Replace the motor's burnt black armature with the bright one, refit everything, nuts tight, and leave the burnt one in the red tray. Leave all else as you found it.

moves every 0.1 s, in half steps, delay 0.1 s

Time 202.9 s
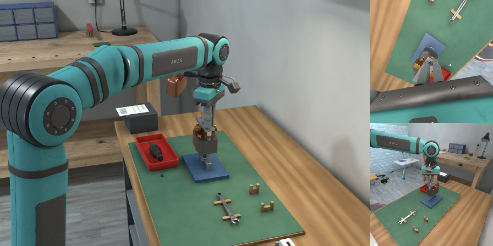C525 R518639534500600500443500418009

R499498499501634499500
R499498499501634499500
R499498499501634499500
R499498499501634499500
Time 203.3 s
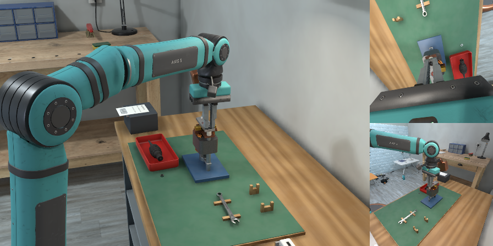C525 R518639534500600500401500486009

R499498499501634499500
R499498499500634500500
R499498499500636500500
R499498499500636500500
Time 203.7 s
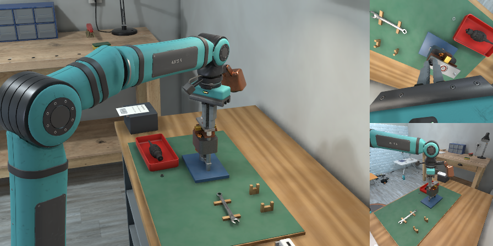C525 R518639534499600500423499564009

R499498499499634499500
R500498497499634499500
R500498497499634499500
R500498497500634500500
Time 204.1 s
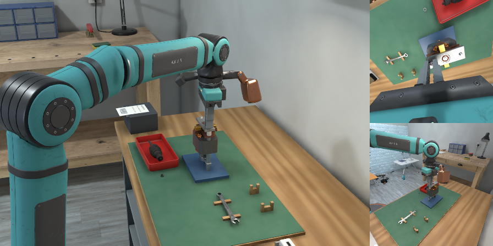C525 R518639534500600500496500600009

R500498497500634500500
R500498497500634500500
R500498497499634499500
R500498497497634500500
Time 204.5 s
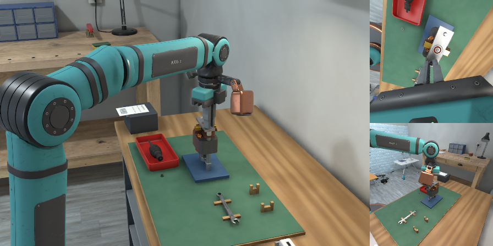C525 R518639534500600501571500570009

R500498497499634501500
R499498496500634500500
R499498496500634500500
R499498496500614500500
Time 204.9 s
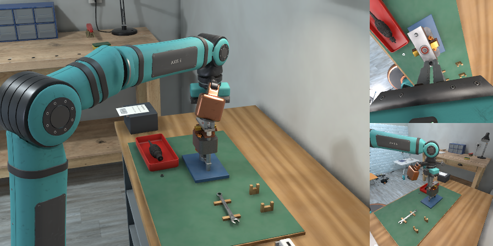C525 R518639534500600500600500495009

R497498497500570500500
hold
hold
hold
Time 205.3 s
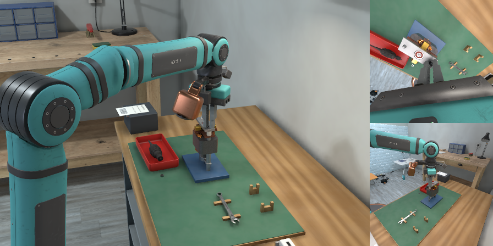C525 R518639534500600500590500455009

hold
R499498496500454500510
R499498496500408500508
R499498499500374500500
R499496499500366500500
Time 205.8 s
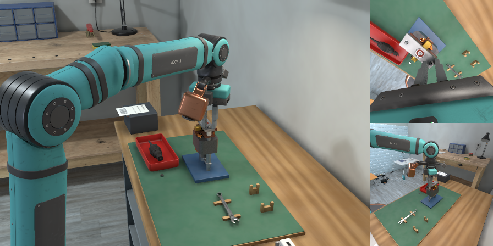C525 R518639534500600500597500477017

R499496499500366500500
R497496497500366500500
R497498497499366499500
R499498499500366497500
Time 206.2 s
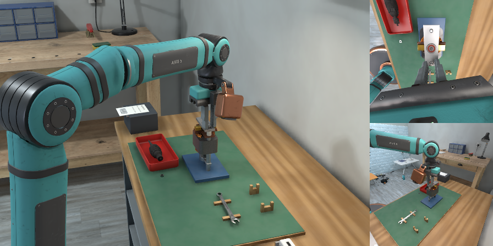C525 R518639534499600500583500556017

R499498499501366499500
R500496497500366500500
R499496496500366500500
R497496497500366500500
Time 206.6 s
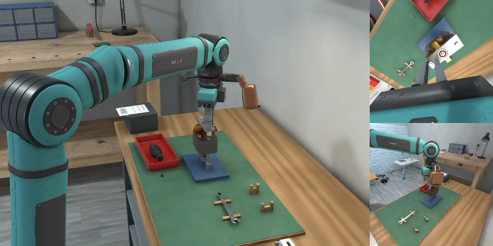C525 R518639534500600500514500599017

R497498497501366499500
R499498499503366500500
R499498499501366501500
R500496497500366500500
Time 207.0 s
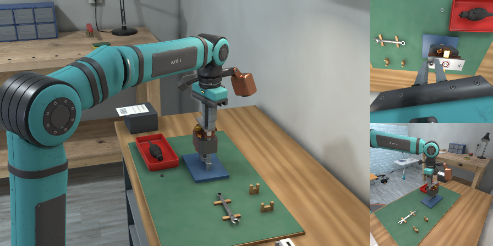C525 R518639534500600500436500577017

R500496497500366500500
R497496497500366500500
R497498497501366501500
R499498499501366501500
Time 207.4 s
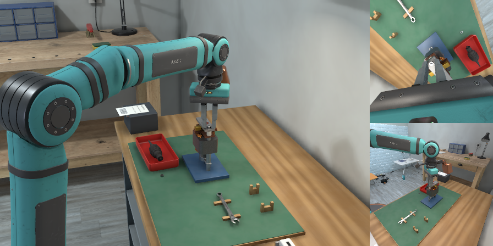C525 R518639534500600500400500505017

R500498497500366500500
R499496499500364500500
R497496497500364500500
R499496499500366500500
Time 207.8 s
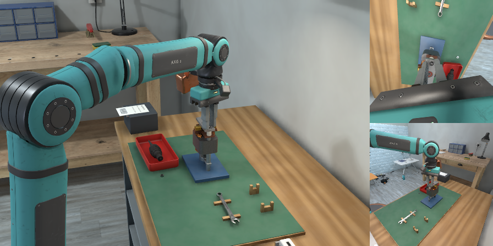C525 R518639534500600500429500430017

R500498497500370500500
R499498499500404500500
R499498499500450500483
R497496497500518500500
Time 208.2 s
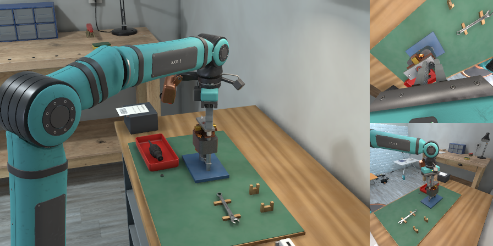C525 R518639534500600500498500400017

R497496497500576500500
R499496499500614500500
R499496499500628500500
R499496499501632501500
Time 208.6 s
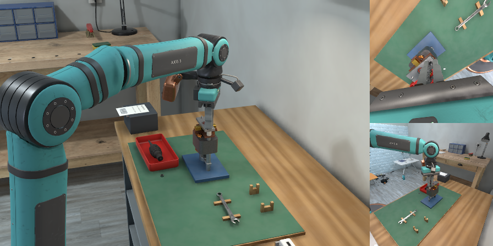C525 R518639534500600500468500405009

R499496499501632501500
R499496499501630499500
R499496499501630499500
R499496499501630499500
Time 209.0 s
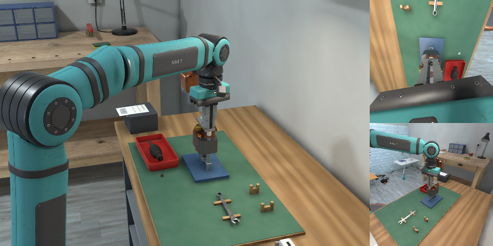C525 R518639534500600500409499458009

R499496499501630499500
R499496499500630500500
R499496499500630500500
R499496499500630500500
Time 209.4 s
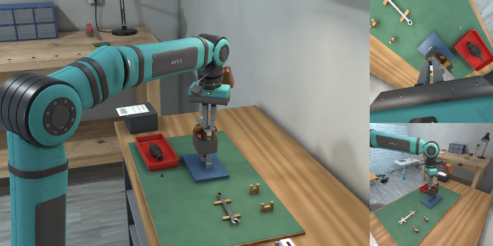C525 R518639534500600500407500536009

R499496499500630500500
R499496499499630499500
R499496499499630499500
R499496499499614499500
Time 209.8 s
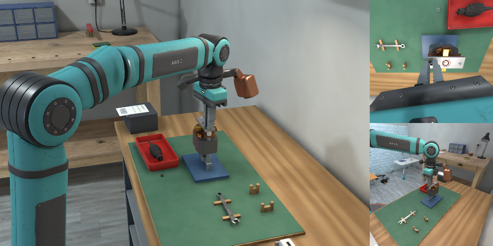C525 R518639534499600500461500592009

R499496499500592500500
R499496499500574500500
R499496499500568500500
R499496499500566500500
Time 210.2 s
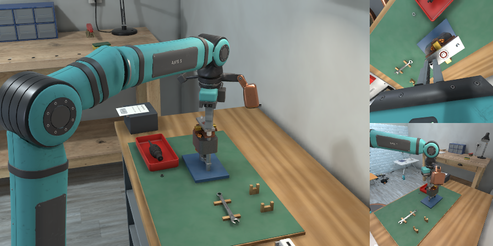C525 R518639534500600500522500597009

R499496499500566500500
R499496499500566500500
R499496499500566500500
R499498499500498500500
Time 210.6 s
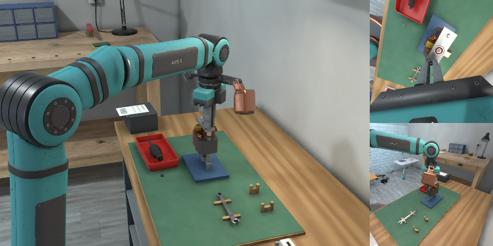C525 R518639534500600500559500580009

hold
hold
hold
hold
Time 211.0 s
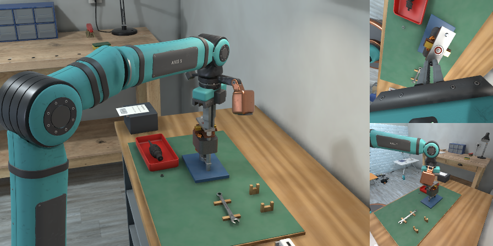C525 R518639534499600500559501580009

R500496497501498499510
R500496497501498499509
hold
hold
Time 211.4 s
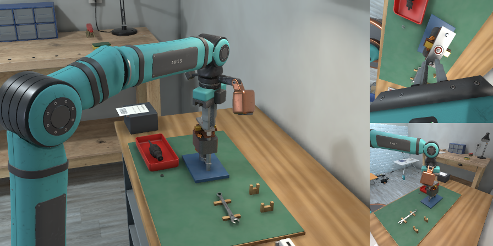C525 R518639534500600500559500581018

hold
hold
R496484498
R492474497500498500500
R472470496500488500500
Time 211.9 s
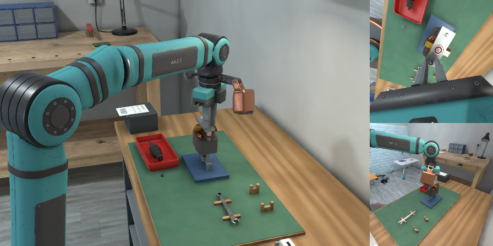C525 R518638534500600500558500581018

R448478493500470500503
R428494493500438500500
R420508492500408500500
R420522492500386500500
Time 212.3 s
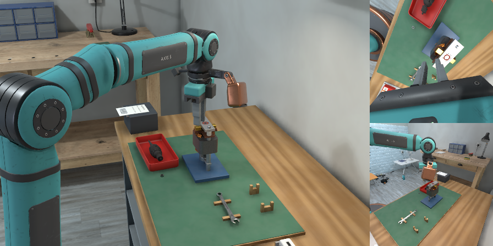C525 R509635533500600500537500593021

R422530492500378500500
R428540493500374500500
R434546493500374500500
R439554493501372501500
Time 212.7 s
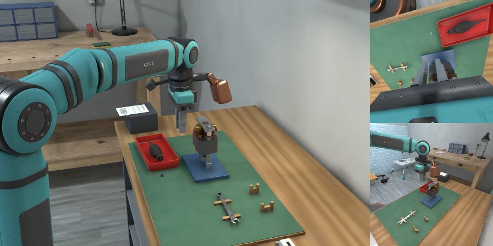C525 R495641532500600500463501593021

R447560492501372501500
R454566494501372501500
R461570495501374499500
R469576496501374499500
